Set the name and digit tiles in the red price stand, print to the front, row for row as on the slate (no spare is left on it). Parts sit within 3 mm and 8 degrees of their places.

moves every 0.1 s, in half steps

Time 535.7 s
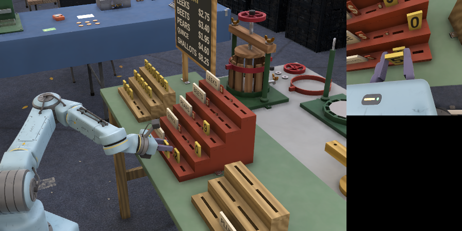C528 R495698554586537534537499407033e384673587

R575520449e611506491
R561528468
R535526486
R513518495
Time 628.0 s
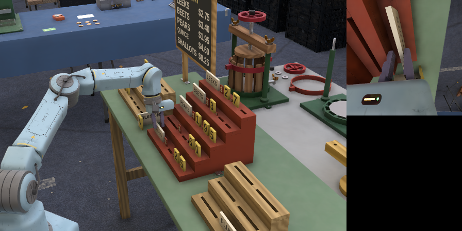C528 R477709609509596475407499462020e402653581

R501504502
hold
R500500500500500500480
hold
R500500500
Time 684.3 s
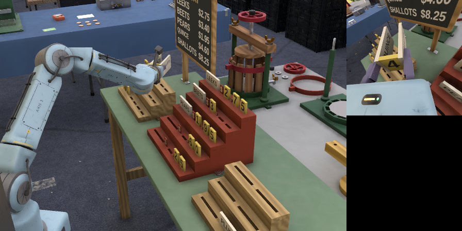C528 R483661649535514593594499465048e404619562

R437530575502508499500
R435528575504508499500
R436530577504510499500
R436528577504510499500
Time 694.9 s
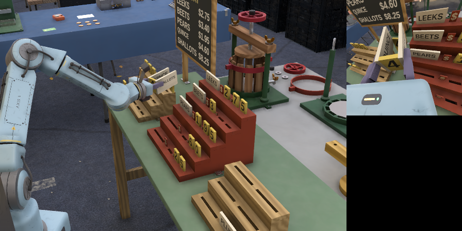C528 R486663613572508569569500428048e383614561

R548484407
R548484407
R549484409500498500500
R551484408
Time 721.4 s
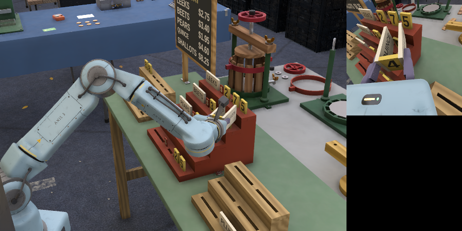C528 R538668549548520585587500451048e445620530

R494498487
R490494484
R488488479
R490486476
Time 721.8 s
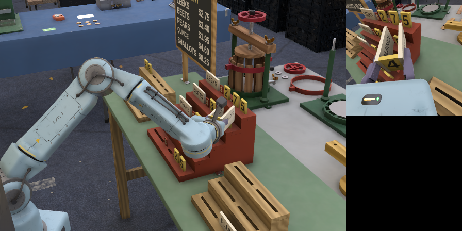C528 R536667546548520585587500451048e444618528

R490488478
R494494487
hold
R500500500
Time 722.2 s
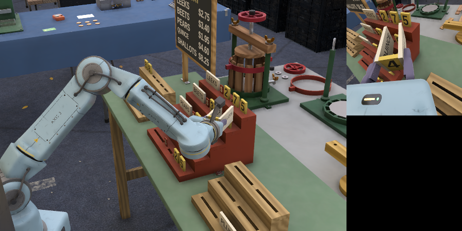C528 R535665542548520585587500451048e443616526

hold
hold
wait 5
R500482500
R499464503
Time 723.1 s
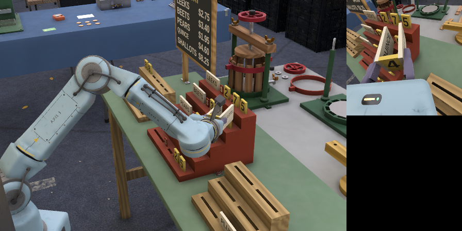C528 R535663542548520585587500451048e443615526

R491454518
R484454539e465482521
R470472567e456486538
R461494590e449490549
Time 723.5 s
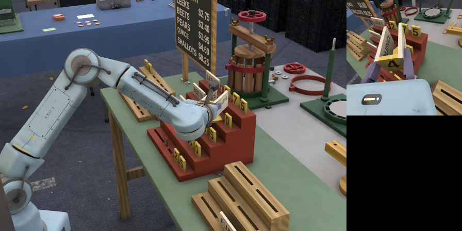C528 R530655553548520585587500451048e436612530

R456504600e446492552
R454506600502502499500
R453508598
R453510598
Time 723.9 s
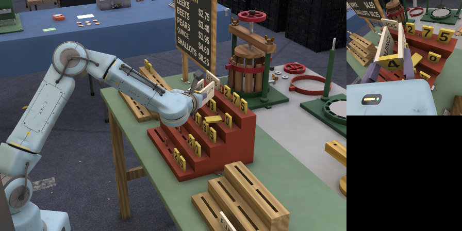C528 R521656572549519585587500450048e424610541

R453508598
R453508597500502500500
R452506599
R452506599e448516545
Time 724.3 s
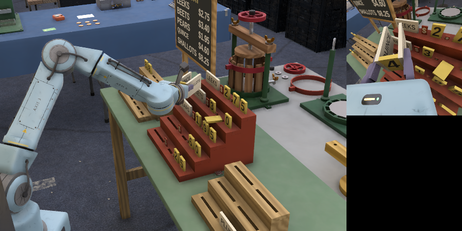C528 R511658594550519585586500449048e412611550

R453508598
R453508598
R453506598
R453508598
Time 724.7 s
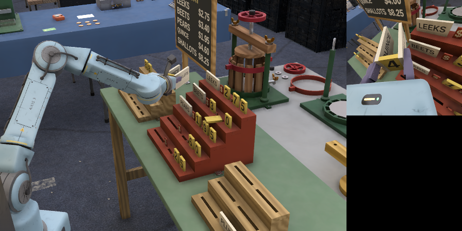C528 R500660616550519585586500449048e402616560

R453506598
R452506599
R452506599502500499500
R453508598
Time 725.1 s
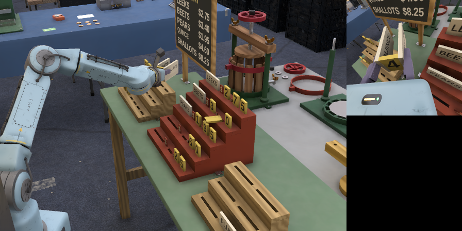C528 R489661640550519585586500449048e393622567

R453508597
R452506599
R452506599
R452506599502502499500
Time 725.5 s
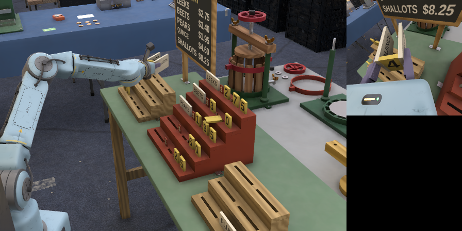C528 R478663662550519584586500449048e387631574

R452508599
R454508600
R458512599
R460516594
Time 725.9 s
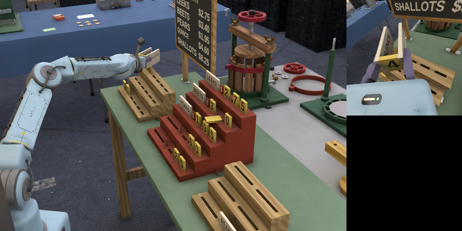C528 R469665681551518584585500448048e387642580

R465522582
R477524561
R488520534
R499514509
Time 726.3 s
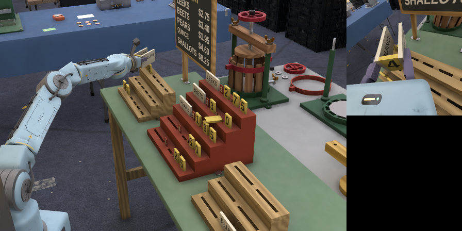C528 R463671695551518584586500448048e394651583

hold
R502502499
hold
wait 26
R500502500
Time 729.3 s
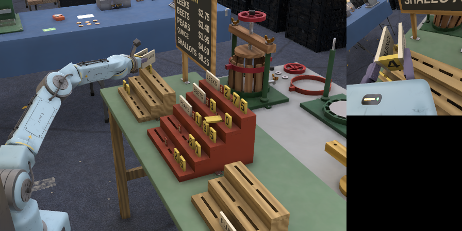C528 R463671694551518584586500448048e393652583

R500506500
R499510503501500497500
R499510503
R498510501
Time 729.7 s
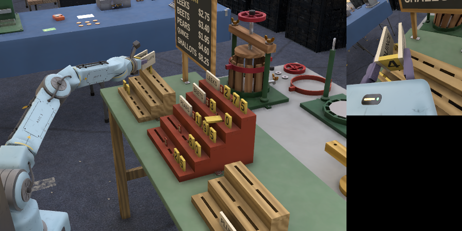C528 R463673695551517584586500448048e392655584

R500510500
R500512500
R500512500
R500510500
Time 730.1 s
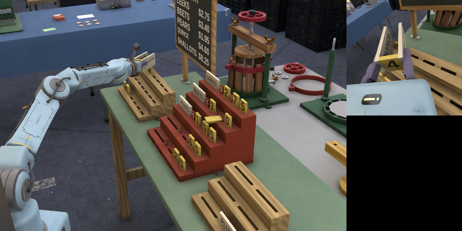C528 R463675695551517584586500448048e391657585

R500512500
R500512500
R500510500
R500510500
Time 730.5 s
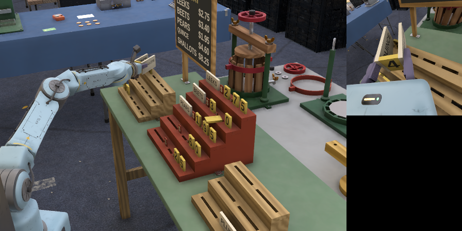C528 R463678695551517584586500448048e390659586

R498510501
hold
hold
hold
R496500501500508500500
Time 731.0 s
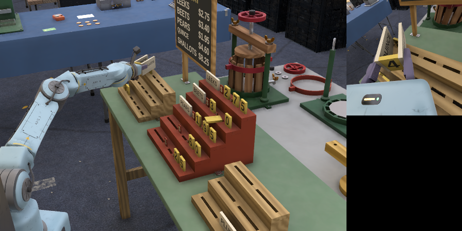C528 R463679695551517584586500448048e390660586

R491500503500518500500
R483500506500526500500
R483498506500530500500
R483498506500526500500
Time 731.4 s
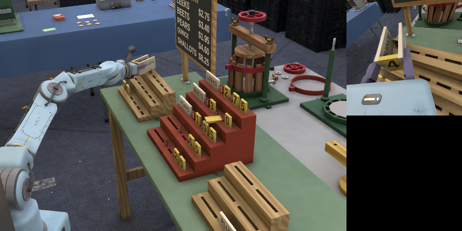C528 R460679696565517574575499434048e388662587

R487500505500522500500
R493500504
hold
R500500500
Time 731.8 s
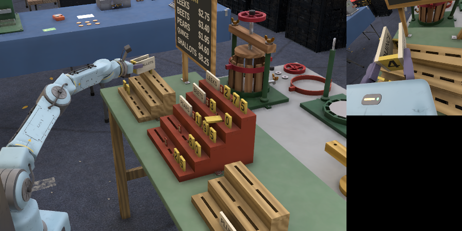C528 R459679696572517567568499427048e390665587

hold
hold
R498496501
R498492501
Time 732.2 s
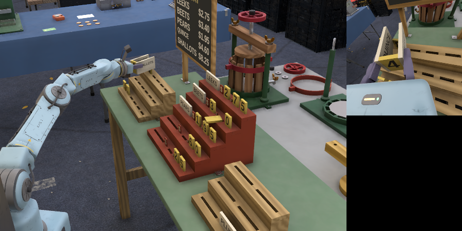C528 R458679696572517567568499427048e390665587

R500486500
R500482500
R500480500
R501480497
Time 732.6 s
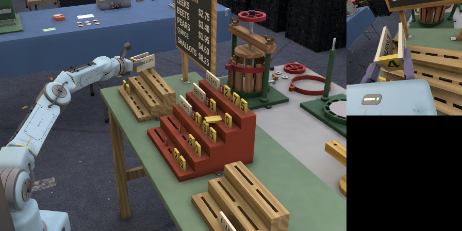C528 R458676696572518567568499427048e390663587

R507466483
R513458464
R515470444
R515492433
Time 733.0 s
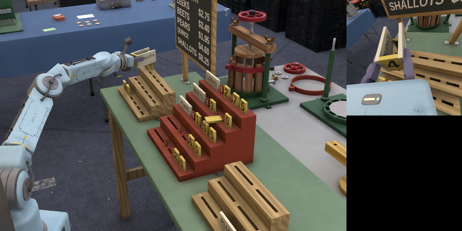C528 R460669691572517568569499427048e383653585

R515502432
R518502418
R520504404
R519506394501500502500
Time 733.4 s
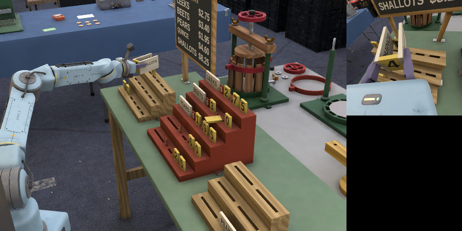C528 R464669674571517568569499428048e367650583

R518506392e450492490
R519506390e463488490
R519508390
R519510390
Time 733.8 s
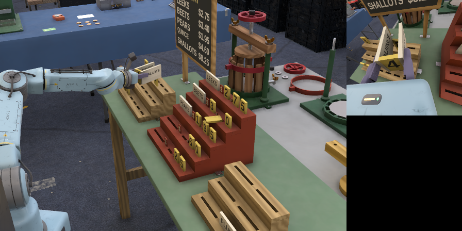C528 R468670647571518568569500428048e358648581

R519508394
R520506392
R520508392
R520508392
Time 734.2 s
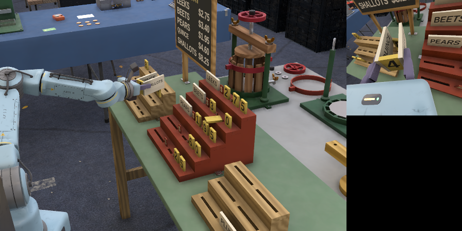C528 R472671624571518568569500428048e357645579

R522508391500498500500
R522508391
R521508394
R520508392
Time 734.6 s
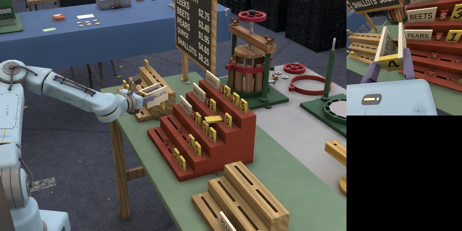C528 R475672602570517569570500428048e364637577

R521508394498500501500
R521512394
R521520394
R521540402
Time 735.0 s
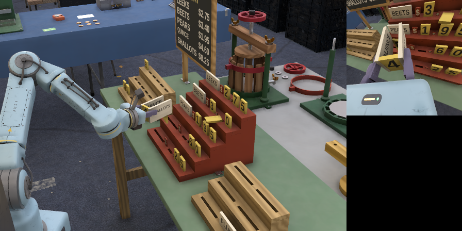C528 R480675576570518569570500428048e379629573

R519560415500498500500
R515570440
R510572467
R503554490
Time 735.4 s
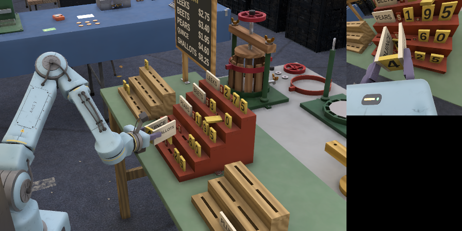C528 R483689563570518569571500429048e400631572

R501532497
hold
R500504500
hold
hold
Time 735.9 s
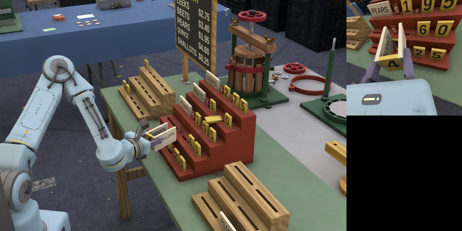C528 R483693562570518569571500429048e402634573

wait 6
R500502500
R503506501498498501500
R504510501
R504510501498498501500
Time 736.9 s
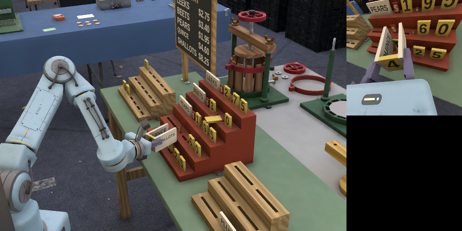C528 R483694562569519570571500430048e404634573

R501510502
R500512500500498500500
R500512500
R500510500
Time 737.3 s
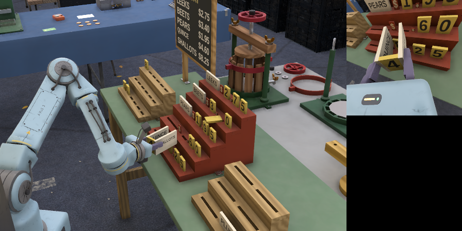C528 R484697562568519570572500431048e406636573

R500510500
R500510500
R500506500
hold
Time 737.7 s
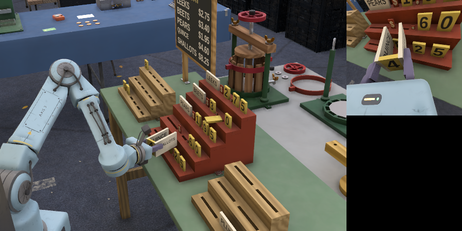C528 R484699562568519571572500431048e407637573

hold
R504500499500494500500
R509500497500486500500
R515500495500476500500
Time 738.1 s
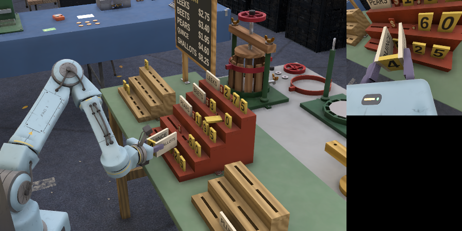C528 R484699562566519573574499433048e411637572

R517500494500470500500
R517500494500474500500
R511498496500482500500
R504498501500490500500
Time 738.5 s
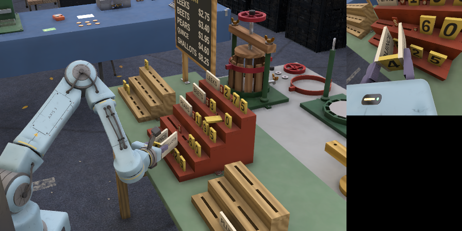C528 R487699561551520584585500448048e423635565

R502500499
hold
hold
hold
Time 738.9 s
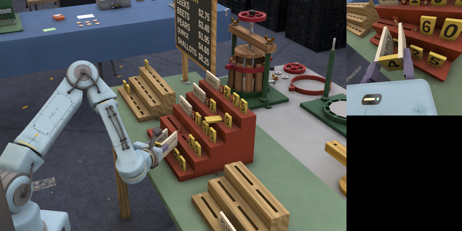C528 R488699561549520585587500450048e424635565

hold
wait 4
R497500497
R495498491
R494498487
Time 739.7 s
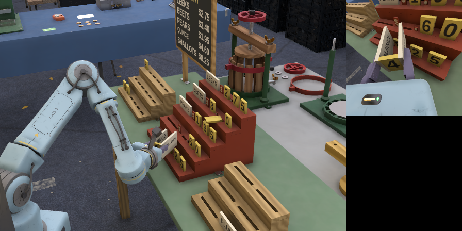C528 R487699560549520585587500450048e424635564

R494498487
R490494484
R488490479
R490486476
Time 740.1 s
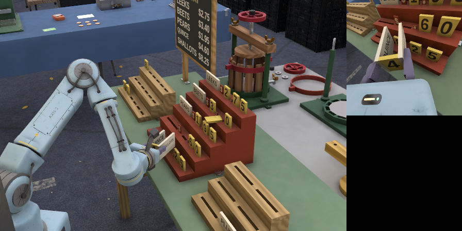C528 R485697556549519585587500450048e425632562

R490488478
R494494487
hold
R500500500
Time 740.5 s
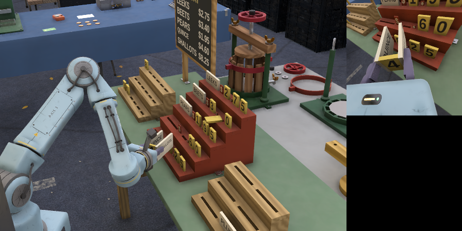C528 R484696553549520585587500450048e426630560

hold
hold
hold
hold
R502500499
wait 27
R500484500
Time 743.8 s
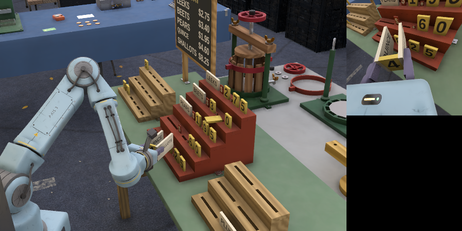C528 R484696553549520585587500450048e426630559

R499470503e475488507
R493458517500502500500e451486519
R488456538500506500500e426488532
R480470566502512499500e396506555
